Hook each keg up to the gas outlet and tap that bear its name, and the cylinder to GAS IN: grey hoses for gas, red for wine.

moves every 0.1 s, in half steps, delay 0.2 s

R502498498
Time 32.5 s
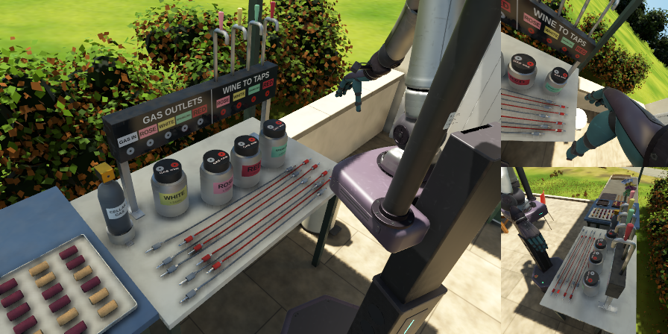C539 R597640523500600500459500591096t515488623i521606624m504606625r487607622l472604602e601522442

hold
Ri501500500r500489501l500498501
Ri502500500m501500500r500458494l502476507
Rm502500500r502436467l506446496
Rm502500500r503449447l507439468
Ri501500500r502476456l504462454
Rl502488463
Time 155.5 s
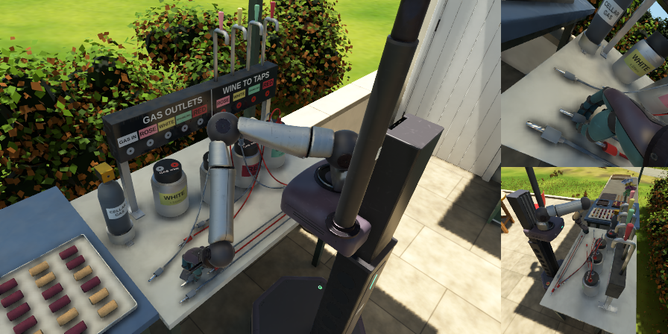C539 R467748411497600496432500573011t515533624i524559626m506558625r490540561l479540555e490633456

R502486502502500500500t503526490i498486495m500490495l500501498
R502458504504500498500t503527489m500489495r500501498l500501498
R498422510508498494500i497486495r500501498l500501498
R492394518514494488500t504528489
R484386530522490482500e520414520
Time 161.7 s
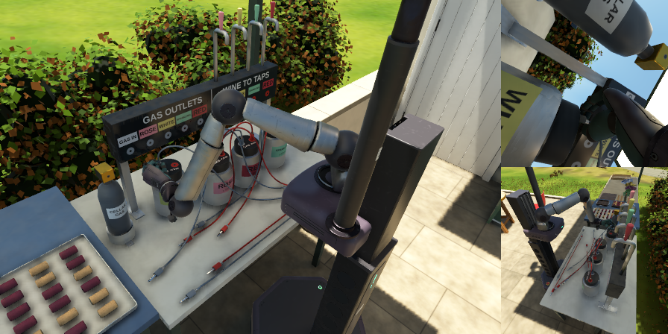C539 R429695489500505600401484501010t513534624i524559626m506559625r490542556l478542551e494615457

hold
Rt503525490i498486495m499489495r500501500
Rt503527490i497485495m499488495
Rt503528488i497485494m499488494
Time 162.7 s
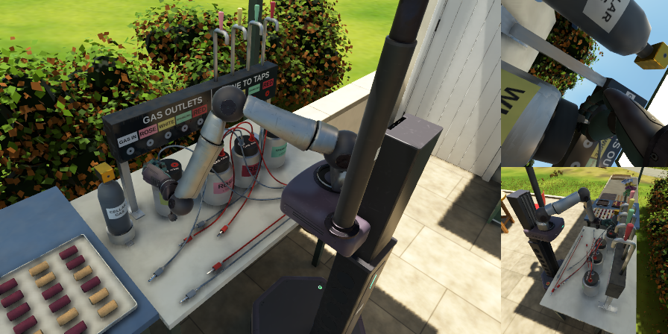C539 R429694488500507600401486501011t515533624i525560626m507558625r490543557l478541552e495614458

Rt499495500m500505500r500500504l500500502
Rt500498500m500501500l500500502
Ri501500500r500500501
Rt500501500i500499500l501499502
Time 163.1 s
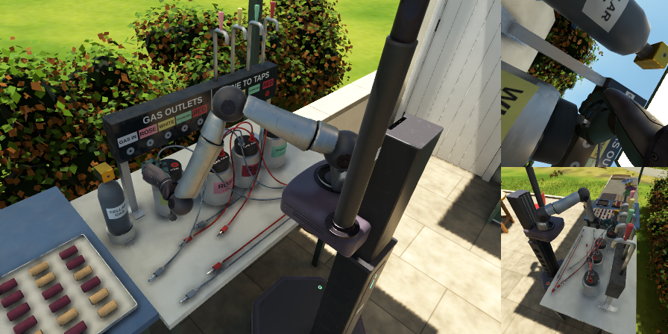C539 R429694489500506600401486501024t515528624i523566625m506566625r490540565l479539557e495614458

hold
R504498496t500503500m500499500
R504496488t501511497i499495498m499495498r500500498l500501499
R504494474t500505499i500498499m499498499r500500499l500501500
R502492462t501511497i500494499m499494498r500500497l500501498
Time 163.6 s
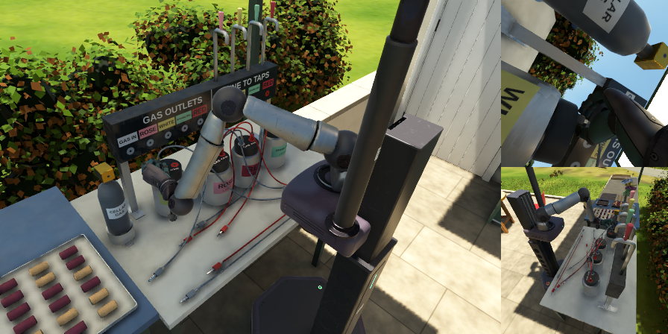C539 R429694488500507600401486501019t515531624i523564625m506564625r490540566l479539559e495614458

R504486444496500500500t502516495i499492499m500493498r500500497l500500498
R510478424488500500500t501514495i499493498
R522476410476502500500t499489503i501505501m501505502r500500502l500500502
R532484408466508502500r500500502l500500502
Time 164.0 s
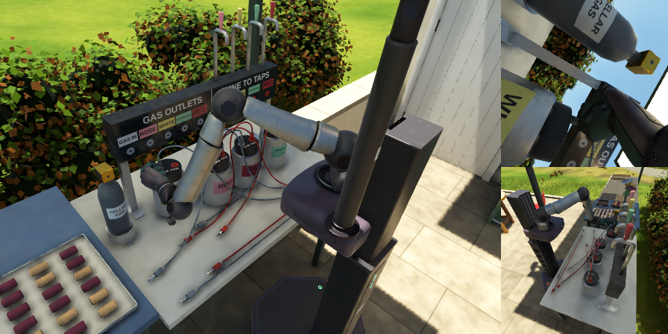C539 R429693481500508600401486501000t517544620i523557624m506558623r490540563l479540557e494613455

R542496414458514502500r500500502
R548510426456518502500r500500502l500500501
R552518436454518504500r500500501
R556524444454520506500r500500501e506492524
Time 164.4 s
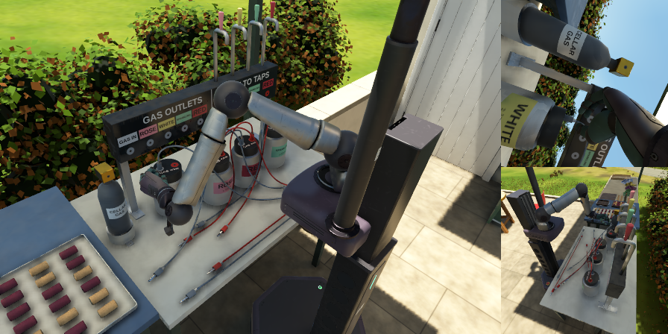C539 R435692465505530595401486510019t515530624i524564625m507564625r490540565l478540559e497606453

R558528448454520506500l501499501
R560528450454522508500
R560530452456522508500
R562530452456522510500
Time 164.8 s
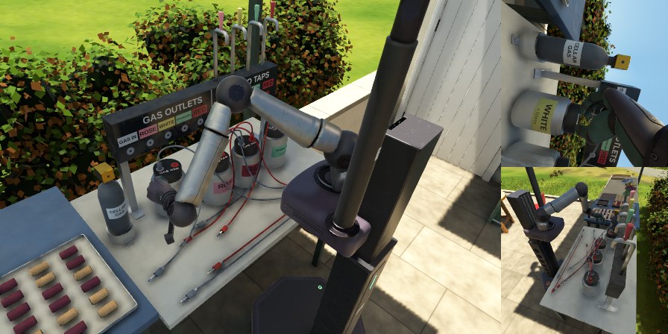C539 R443697457513551585403487522019t515530624i524564625m507564625r490540566l479539560e497605456

R562532452456522510500
R564532452456522512500
R564534454456522514500
R566536454456522516500
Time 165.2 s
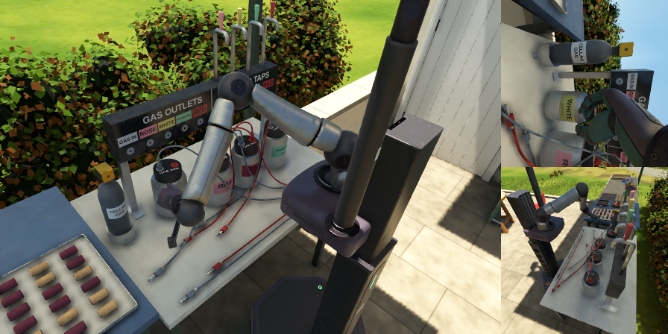C539 R453703448519571568408489537019t515530624i524564625m507564625r490540566l479539560e498604460

R568538456458522516500e502514534
R572538454458522516500e500520532
R574540454458522518500
R576542454460522520500
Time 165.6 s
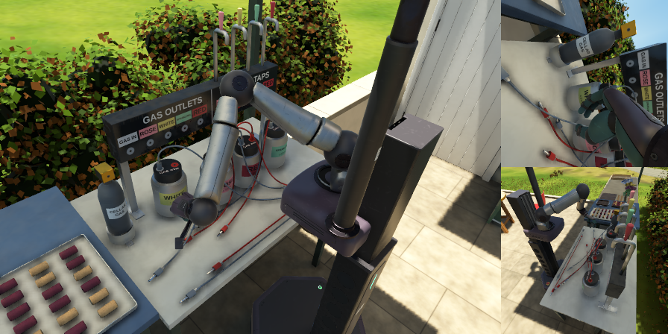C539 R465711439518588543415492552019t515530624i524564625m507564625r490540566l479539560e499606466

R578550454460522522500
R578556454460520522500
R576566456462520524500
R572578462462520524500e478578504
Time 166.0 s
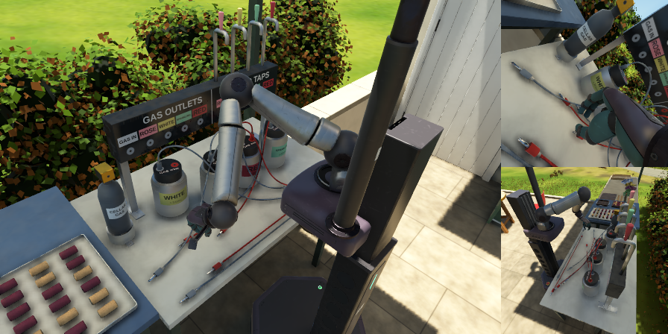C539 R476718431512597523422495562019t515530624i524564625m507564625r490540566l479539560e499609469

R560588468468518522500e476594498
R544592478474512516500
R528574488482506512500
R514546494
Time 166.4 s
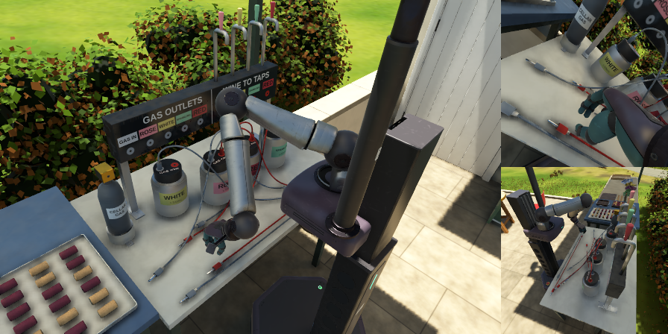C539 R486731424500600502429498571019t515530624i524564625m507564625r490540566l479539560e495620470

hold
hold
hold
hold
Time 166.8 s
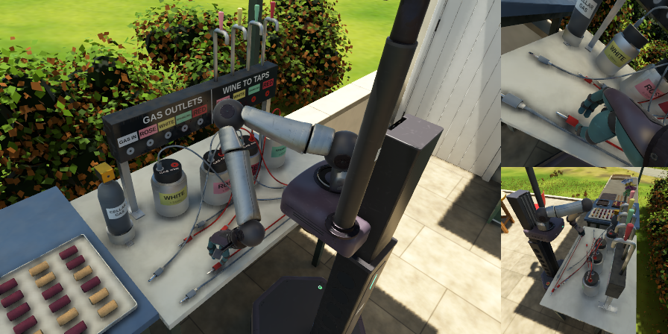C539 R488739423496600496430500572019t515530624i524564625m507564625r490540566l479539560e494629469

R502512500500502500500
R504524500500504500500
R504530500
R502528500
R500520502
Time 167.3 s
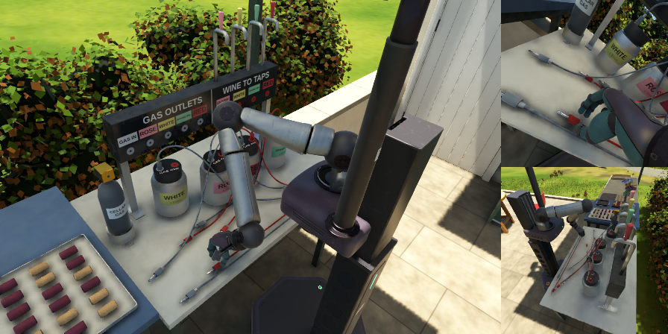C539 R488742423496600496431500573019t515530624i524564625m507564625r490540566l479539560e493631469

R498510504
R494504508
R492502512
R494508510
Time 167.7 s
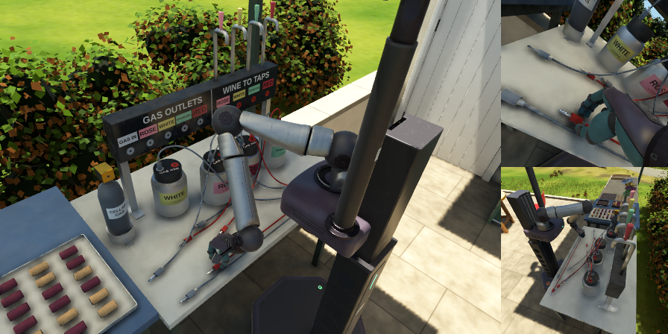C539 R488745423496600496432500573019t515530624i524564625m507564625r490540566l479539560e493634468

R498514506
R500516502
R502512500
hold
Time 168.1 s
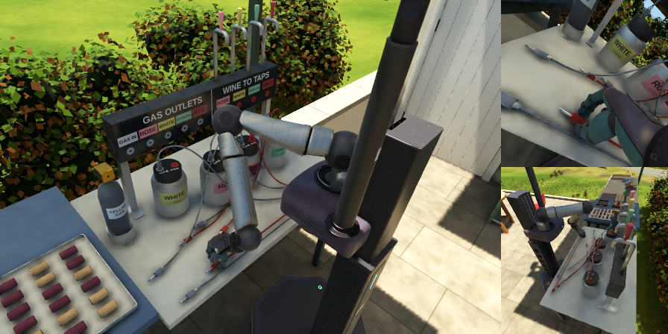C539 R486747424496600496432500573020t515529624i524564625m507564625r490540566l479539560e493634469

R502502500
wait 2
Rt500504501i500497501m500496501
hold
Rt500505500i500496500
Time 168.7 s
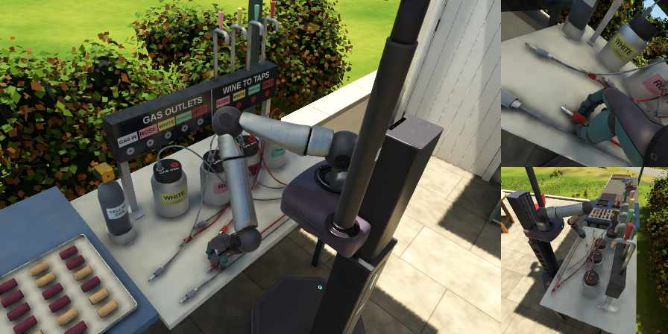C539 R486748425496600496432500573020t515529624i524564625m507564625r490540566l479539560e493635469

Rt500508499i500493500m500495500
Rt500504499i500498500m500495500
Rm500495500
Rt500509498i499495498m499498499l500500499
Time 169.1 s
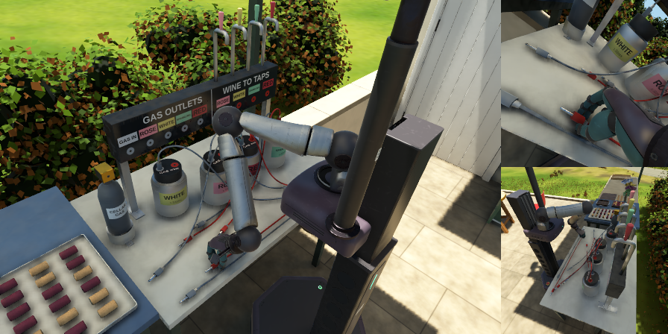C539 R486747424496600496432500573015t515531625i524561626m507560625r490540566l479539560e493635469

Rt501517495i498491497m499496497r500500497l500500498
Rt502524492i498488496m499493496l501500497
Rt503524491m500492496r500500497
Ri498488496r500500497l501501497
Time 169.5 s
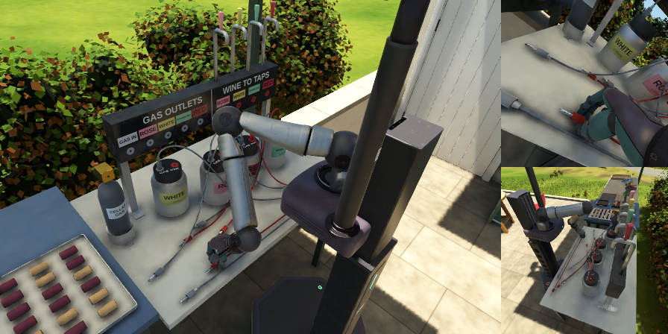C539 R486747424496600496431500573012t515532625i524559626m506558625r490540565l479539559e493635469

Rr500500497
Rr500500497l500500498
Rr500500497l500500498
hold
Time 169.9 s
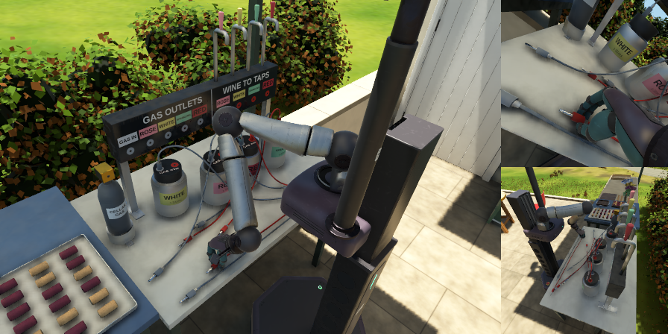C539 R486747424496600496432500573010t515533625i525559626m507558625r490540561l479540555e493635469

Rr500501497l500501498
R502496502t503526490i497487495m499490495l500501498
R500472502504498498500t503528489i496485495m499489495
R496440506506496496500t503529488i496485494r500501499l500501499e508450512
R488406512512490492500m499488494l500501499e516416518
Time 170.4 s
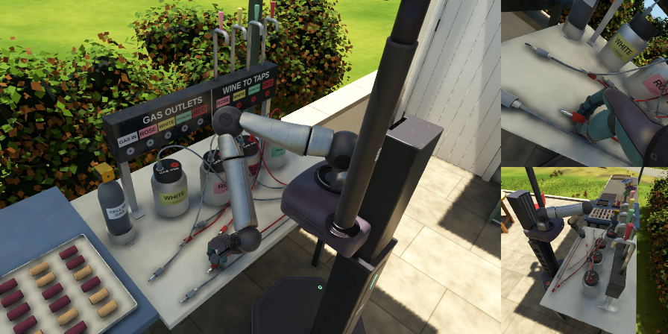C539 R486747424496600496432500573010t515533625i525559626m507558625r490540558l479540553e493635469

R480388522518484486500t504529488i497484494r499501499e526394522
R468384534526478482500e532386518
R462390544530476480500
R458404550534474478500t504526490i497486495m498489495r500502499
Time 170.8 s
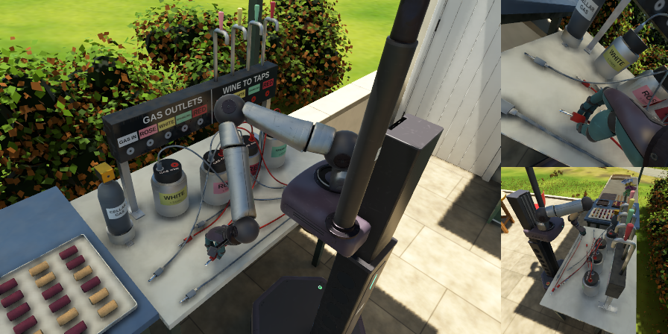C539 R484733427502600503427499569010t514533625i524559626m507558625r490541557l478541551e496619472

R458418554534472478500t503522493i498488496m498491497
R458430554536472480500m499491496
R462438552536472482500
R468444550538472484500t503524491i497486495m500490495
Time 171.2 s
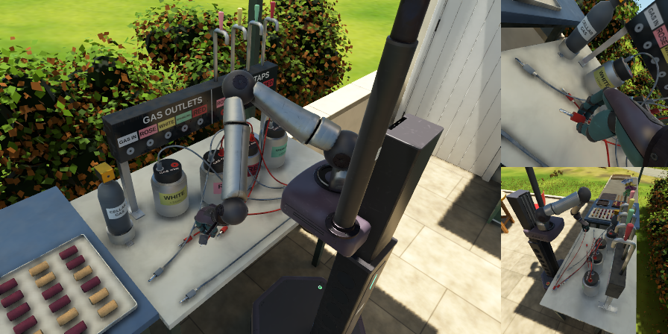C539 R477717436512597523417497556010t514533625i524560626m506558625r490543556l478541551e502604473

R472448548540472486500m499489495
R478452546540472488500
R482454546540472490500
R484456544540472490500
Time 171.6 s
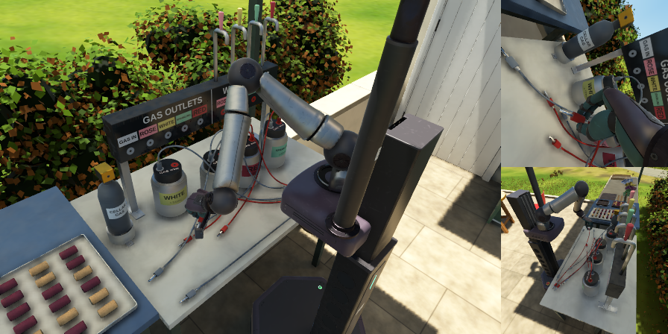C539 R472709444515589542410495543010t514533625i524559626m507558625r490543556l478541551e505598471

R486458544540472492500e508480484
R486460544540472494500
R486460544540472496500
R484460548542472498500
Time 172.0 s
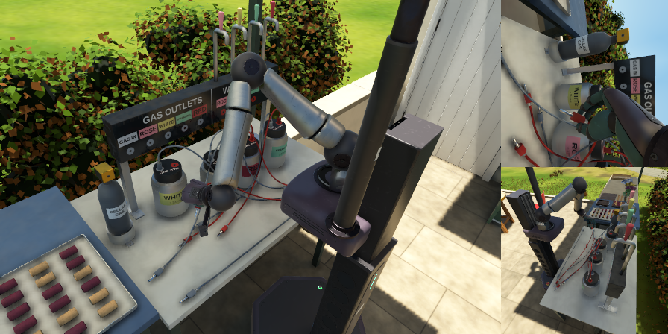C539 R469701453511576563404492527010t514533625i524559626m506558625r490543556l478541551e507593468

R484460550542472498500
R480460554542472500500
R476458558540472502500
R472458564540472504500
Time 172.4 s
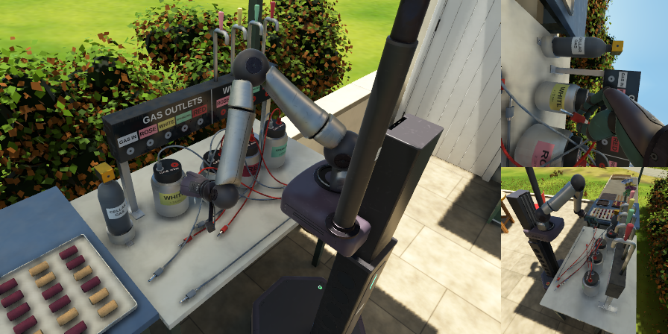C539 R465694461501559580401490509010t514533625i524559626m506558625r490543556l478541551e508590465

R466458568540472504500
R460462576542472506500
R452466582540472508500e502504516
R444474588540472510500e494516524
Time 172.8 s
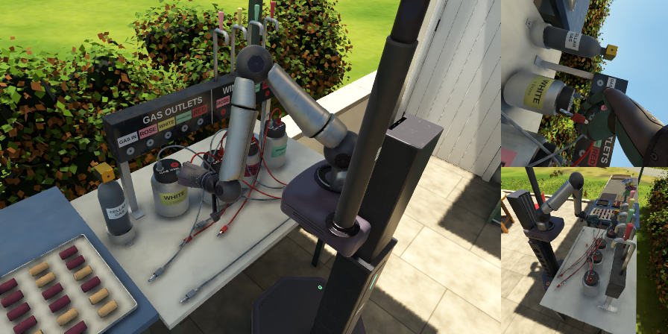C539 R459686473485537592401489488010t514533625i524559626m506558625r490543556l478541551e510587464

R438484592536474510500t504526490i498485495e488528528
R438500586530478510500t504529489i497484494m499488494e482536526
R444508574522484508500t504530487i497483493m499487493e482538524
R462510548
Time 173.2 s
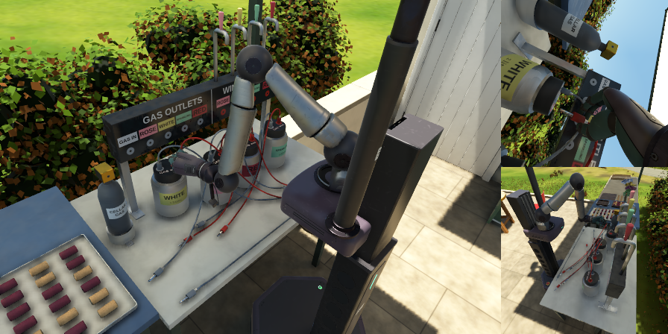C539 R448681488470515594405489471010t514533625i525559626m506558625r490543556l478541551e509590469

hold
hold
R502500502502498500500
hold
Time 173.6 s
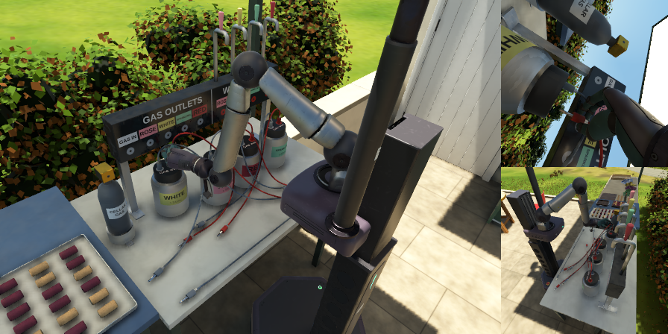C539 R442683495465508593407488466010t514533625i525559626m505557625r490543556l478541551e507594470

hold
hold
R502506498
R502514498
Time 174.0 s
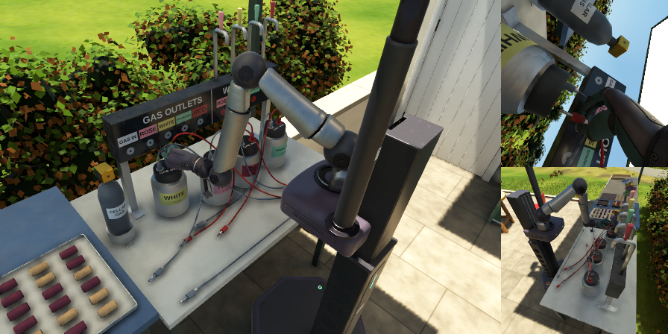C539 R442683496464507593407489465010t514533625i525559626m505557625r490543556l478541551e507594471

R502520498
R502520500
R504516500
R504516500
